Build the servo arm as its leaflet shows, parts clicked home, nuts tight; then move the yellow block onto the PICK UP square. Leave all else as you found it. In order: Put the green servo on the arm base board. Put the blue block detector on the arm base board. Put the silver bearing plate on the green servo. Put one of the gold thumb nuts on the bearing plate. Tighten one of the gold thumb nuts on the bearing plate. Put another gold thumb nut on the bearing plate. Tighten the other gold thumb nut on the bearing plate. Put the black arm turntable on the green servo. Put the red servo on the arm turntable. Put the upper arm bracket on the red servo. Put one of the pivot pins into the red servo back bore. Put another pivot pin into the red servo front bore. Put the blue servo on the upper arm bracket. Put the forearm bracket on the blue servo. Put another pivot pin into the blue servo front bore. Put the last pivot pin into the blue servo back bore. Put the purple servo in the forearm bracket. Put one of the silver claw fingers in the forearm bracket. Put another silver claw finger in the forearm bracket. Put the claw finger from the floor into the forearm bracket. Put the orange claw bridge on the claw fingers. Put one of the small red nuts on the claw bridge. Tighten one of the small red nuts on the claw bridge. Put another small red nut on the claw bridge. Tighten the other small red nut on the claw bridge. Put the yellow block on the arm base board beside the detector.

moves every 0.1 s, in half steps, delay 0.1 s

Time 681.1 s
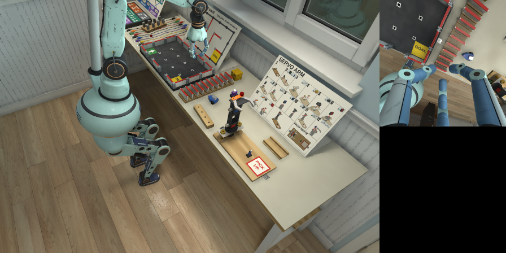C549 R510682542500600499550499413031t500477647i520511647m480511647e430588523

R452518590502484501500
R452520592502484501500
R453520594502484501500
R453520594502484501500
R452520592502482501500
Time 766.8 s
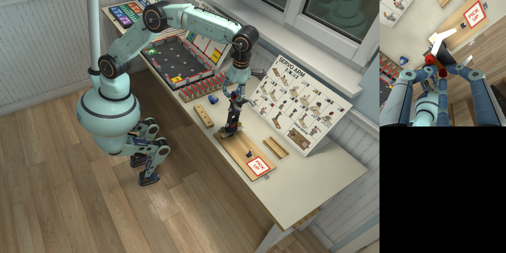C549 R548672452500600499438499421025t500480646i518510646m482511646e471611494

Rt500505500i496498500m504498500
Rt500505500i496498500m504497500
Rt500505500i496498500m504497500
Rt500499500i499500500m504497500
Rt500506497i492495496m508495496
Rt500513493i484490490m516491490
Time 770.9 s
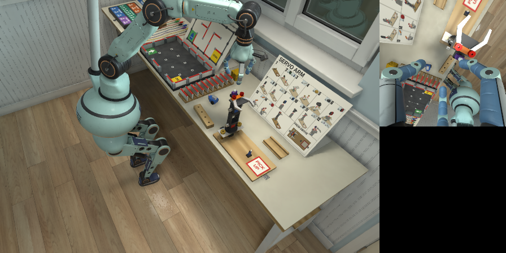C549 R553662473502600501411502455076t500453647i540523647m461523647e470608502

R520550590
R522552589501500496500
R522552587503498495500
R520552588
R520552590503500497500
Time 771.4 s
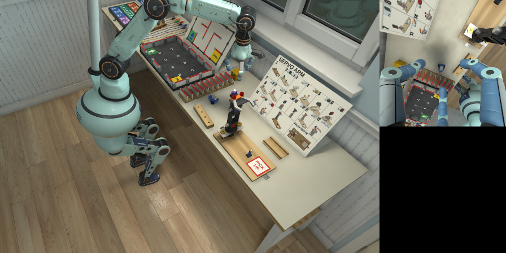C549 R558676498504600502411505454078t500453646i540523647m460523646e470606512

R522552589503500495500
R522552589
R520552588503498497500
R522552587503498497500
R522550587
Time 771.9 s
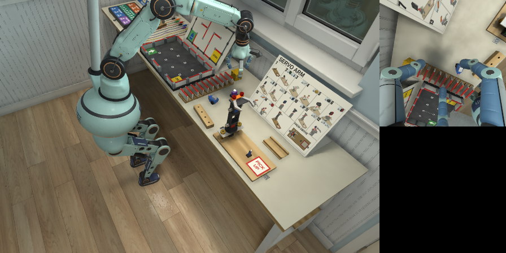C549 R564691523507600504412508453078t500453646i540523647m460523646e473610520

R520552588501498496500
R522552589503498495500
R522552587
R522554589503500497500
R520552590503498495500
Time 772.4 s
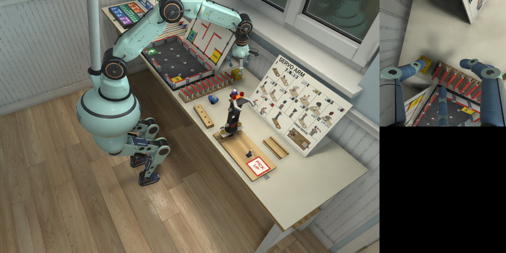C549 R569705547509599506413511453078t500453646i540523647m460523646e480618529

R519550586503498495500
R519546578
R516542568501500498500
R510536545
R506532521501500498500
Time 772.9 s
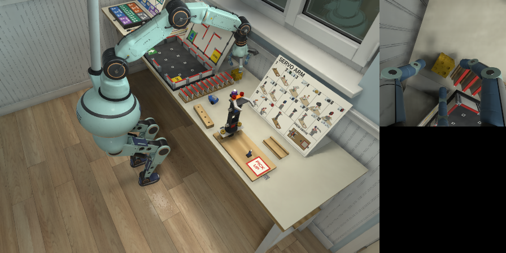C549 R574718569512599507413513452078t500453646i540523647m460523646e487629539

R502520506
hold
R500500500
hold
hold
R500514500
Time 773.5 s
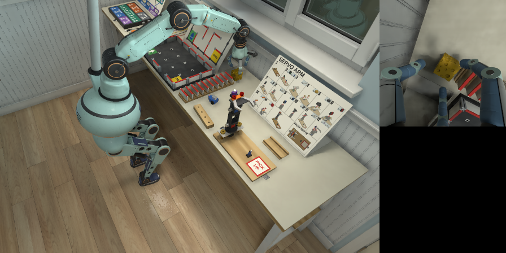C549 R574721570512599507413514452078t500453646i540523647m460523646e488632540

R501528502500502500500
R501536502500504500500
R500536500
R500528500
R500520500
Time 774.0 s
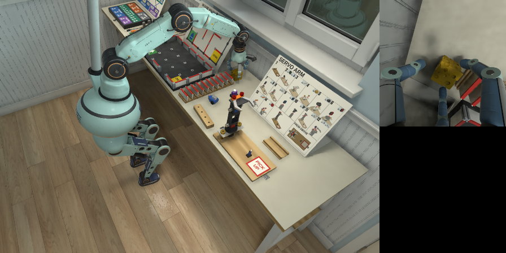C549 R574729570512599507413514454078t500453646i540523647m460523646e489634541

R500510500
hold
hold
Rt500512500i490494500m510494500
hold
Rt500512500i489494500m510494500
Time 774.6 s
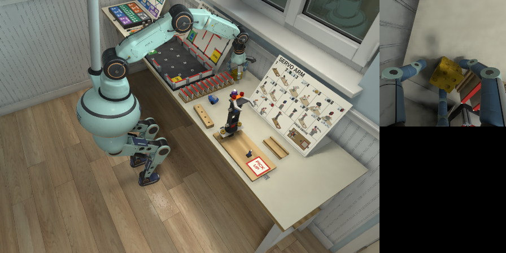C549 R574731570513599507413515454069t500458647i537521647m463521647e490635541

Rt500512500i489494500m510494500
Rt500501500i498499500m501499500
Rt500502499i493497498m507497498
Rt500504497i487494495m513494495
Rt500510496i483491493m517492494
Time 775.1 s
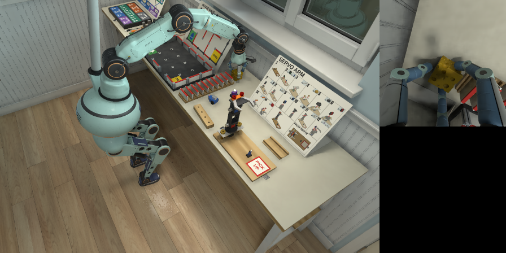C549 R574731570513599507413515454052t500468646i531516647m469516647e490635541

hold
Ri484494494
hold
Ri484495495
Rm517495495
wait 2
R498482499i483496495
R495462497
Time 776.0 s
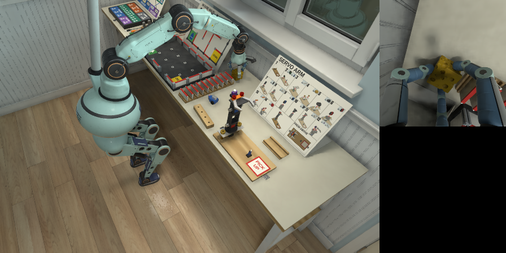C549 R574731570513599507413515454047t500472644i530513646m469514646e490635541

R495452497
R497450495t500505499
R495454481
R494458462
R492462438
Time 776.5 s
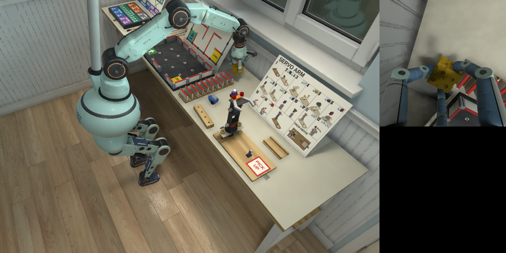C549 R573719568513599507413515454047t500472645i530514646m469514646e486629539

R489462422501498502500
R487460414
R488462416
R490470432
R493480452
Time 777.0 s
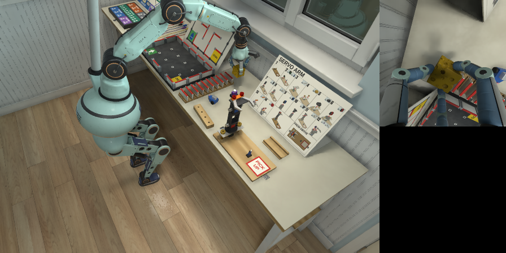C549 R571708548512599508413515453047t500472645i530514646m469514646e481619530

R497488474498498501500
Rm517496494
hold
hold
Ri483496495 B500499500
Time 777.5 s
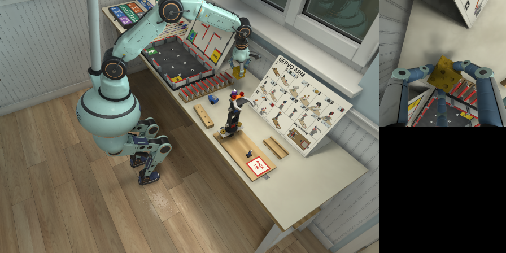C549 R570706541512599507413514452047t500472645i530514646m469514646e480617527

B500495500
B500489500
B500484500
Rm518496495 B500479500
B500475500
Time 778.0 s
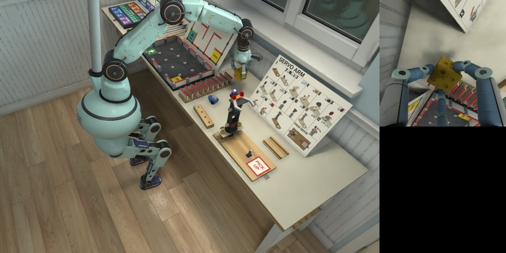C549 R572706537512599507413514452047t500473645i530514646m469514646e481617524

B500471500
B500468500
Ri482496494 B500466500
B499464500
B499464500
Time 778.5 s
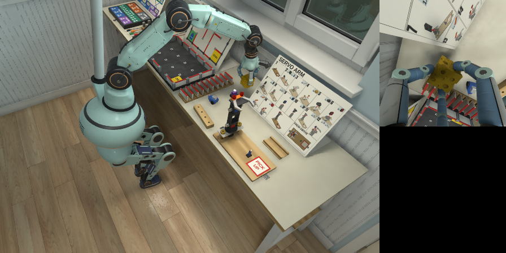C549 R580706521512599507413514452047t500473645i530514646m469515646e489617509

B500464501
B500466501
Ri482496494 B500468500
B500471500
B500474500
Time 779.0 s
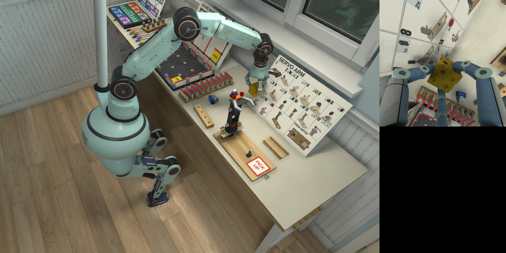C549 R588706504512599507413514452047t500473645i530515646m469515646e497617492

B500479500
B500483500
B500489500
B500494500
Ri482497494
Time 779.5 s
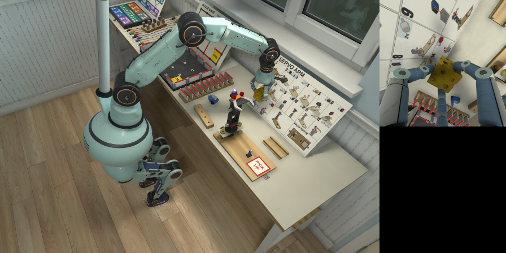C549 R592706496512599507413514452047t500473645i530515646m469515646e502617482

hold
hold
Rm519496494
Ri482496494
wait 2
R504488478
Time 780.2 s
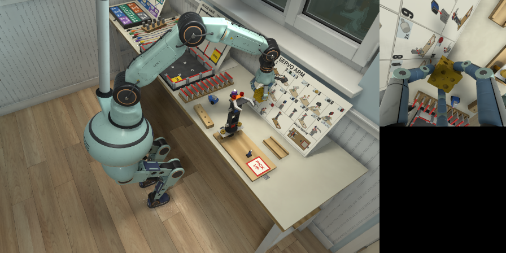C549 R592706496512599507413514452047t500473645i530515646m469515646e502617482

R511476456
R517464433500498500500
R520458420
R522452411m519496494
R521452409
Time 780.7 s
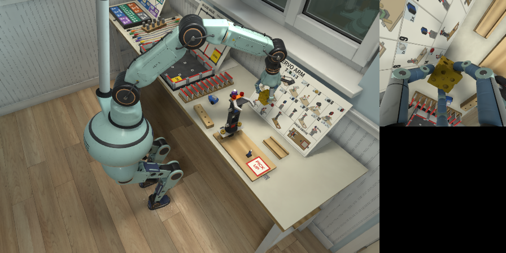C549 R595698483512599507414514451047t500473645i530515646m469515646e503617476

R517452408501498502500
R513450410m519497494
R505450410498498501500
R496450410
R488450410
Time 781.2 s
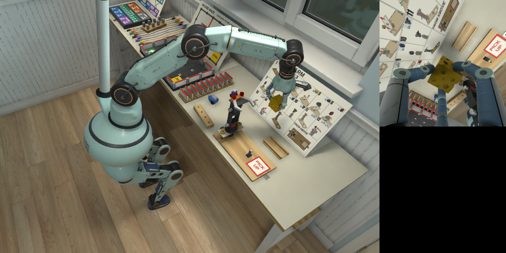C549 R599686460511599508414513451047t500473645i530515646m469515646e506621465

R482450412501498502500
R472450412
R465452416
R460450420
R456452421498498501500
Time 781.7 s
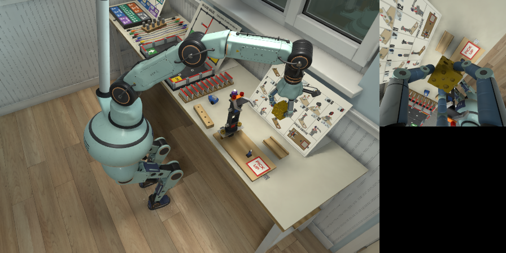C549 R594671433510599508415513449047t500474645i530515646m470516646e505621454

R454456423
R457464427t500503498
R465490441501498502500
R474518457t500503499i482497495
R487552475
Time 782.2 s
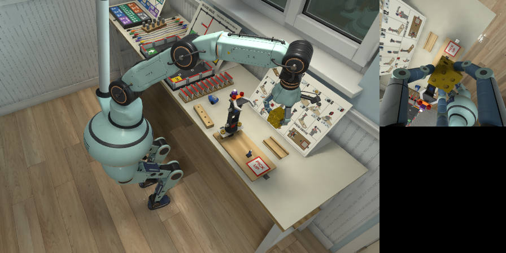C549 R582662413510599508415512448047t500474644i530515646m470516646e500618445

R495580489
R499596498i481496494m519496494
R500602500
R500604500
R502602499
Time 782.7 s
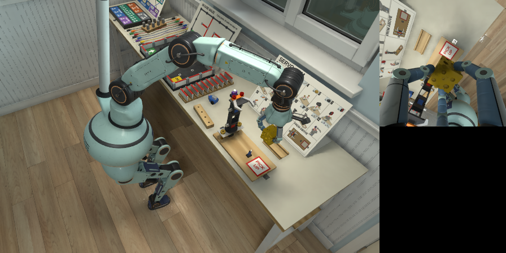C549 R580680410509599508416512448047t500474644i530515646m470516646e498616446

R502604499
R500602500
R500598500t500502499
R500592500
R500570500i481497494
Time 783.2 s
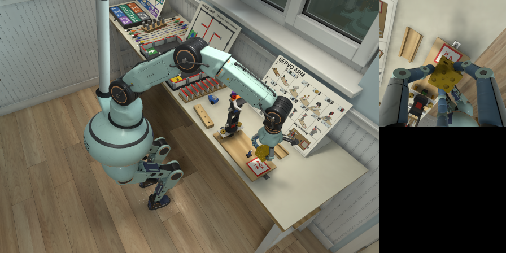C549 R581711410509599508416512448047t500473644i530515646m470516646e503621445

R499548498
R500530500
R500522500
R500512500
hold
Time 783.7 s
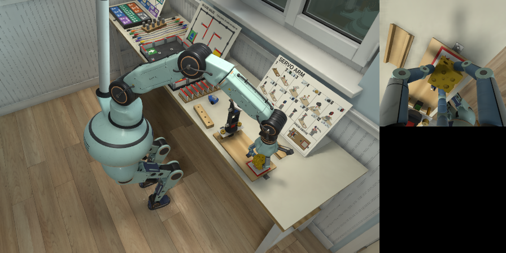C549 R580724410509599508416512448047t500473644i530516646m470516646e506626444

hold
hold
R500500500
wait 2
R498508501500504500500
R496516501498504499500
R498518501498504499500
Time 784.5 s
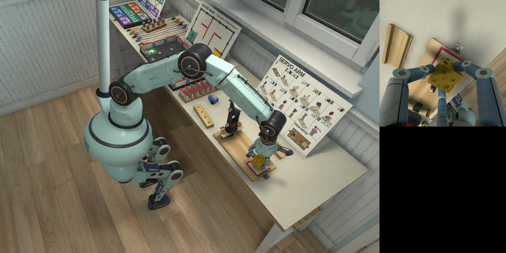C549 R580726410509599507415512448047t500473644i530516646m470516646e506626444

R498512501
R498508501
Rt500501500i486496496m514496496
Ri495499499m505499499
Rt500499500i501501500m499501500
Rt500497500i503502500m497502500
Rt500495500i504503500m496503500
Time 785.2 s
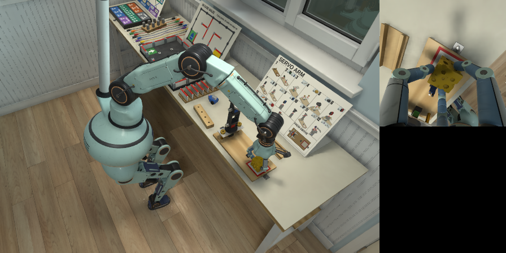C549 R580728410510599506414512450049t500473644i531516646m469516646e506626444

Rt500483501i512509500m488509500
Rt500483502i510507500m490508500
Ri507505500m494505500
Rt500494501i502502500
Rt500497500i500501500
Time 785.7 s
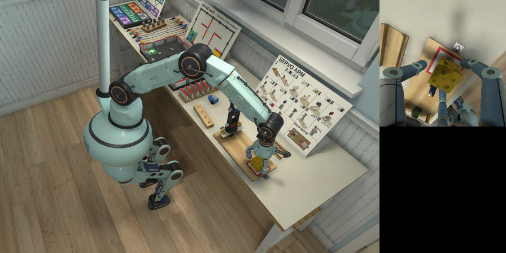C549 R580729410510599506414512450078t500455646i542523646m458524646e506626444

hold
Rt500499500
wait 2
R500484500
R500466500
R502456499
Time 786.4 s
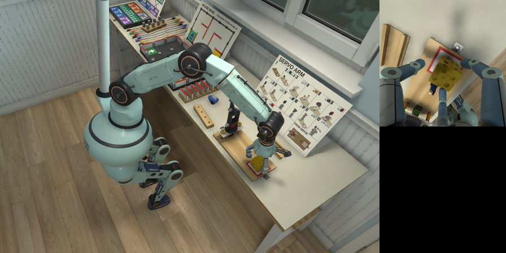C549 R580726410510599506414512450080t500452646i542524646m458524646e506626444

R501452498t500494500i505503500m495503500
R503440495t500490500i509505500m492505500
R506426492
R506422490i505503500
R505424488
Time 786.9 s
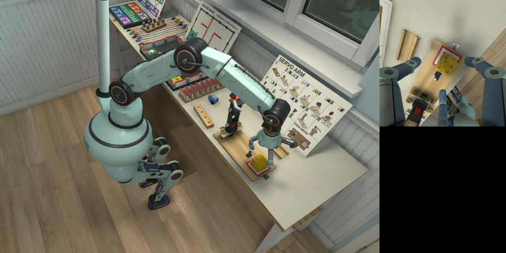C549 R581710408510599506414512450097t500443646i549528647m451528646e502621445

R504440491
R505456495
R503478497
hold
hold
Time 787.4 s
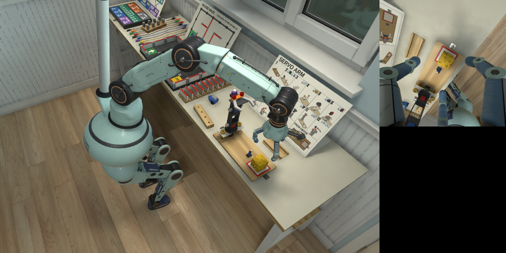C549 R582697407510599506414512450099t500442646i550529647m451529646e501619445

hold
hold
hold
hold
hold
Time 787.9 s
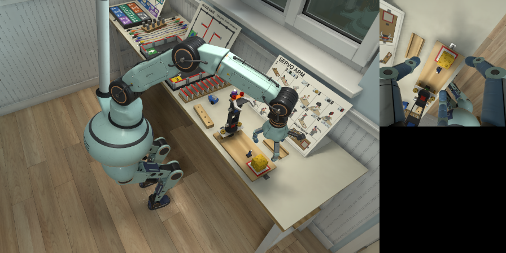C549 R582697407510599506414512450099t500442646i550529647m451529646e501619445

hold
hold
hold
hold
hold
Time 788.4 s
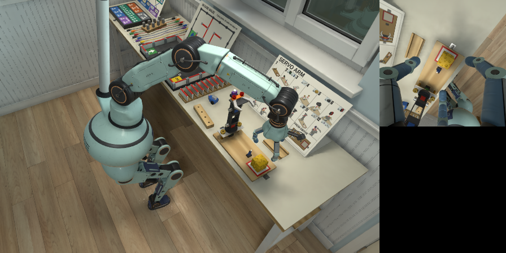C549 R582697407510599506414512450099t500442646i550529647m451529646e501619445

done
